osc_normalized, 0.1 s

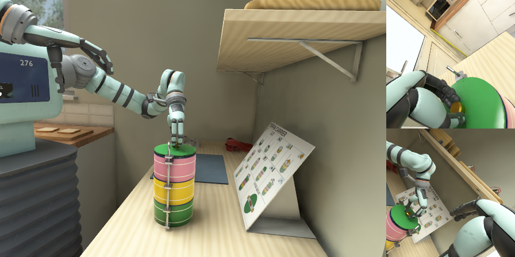R 382 -27 1267, 27 32 -91, 58 70 42, 81, tips 13 -10 103, 20 89 104, 5 90 105. L 474 197 1099, 3 -1 -100, -66 75 -2, 15, tips 13 -25 104, 20 -52 105, 5 -53 105. Base. Camera 768 -348 1259, -39 90 -19, 91 41 4

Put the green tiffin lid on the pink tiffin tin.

[0.000, 0.000, 0.000, 0.000, 0.000, 0.000, -1.00, 0.000, 0.000, 0.000, 0.000, 0.000, 0.000, 0.000, 0.000, 0.000, 0.000, -0.002, -0.011, 0.000, 0.000, 0.000, 0.99, 0.000, 0.000, 0.000, 0.000, 0.000, 0.000, 0.000, 0.000, 0.000, 0.000, 0.000, 0.000]
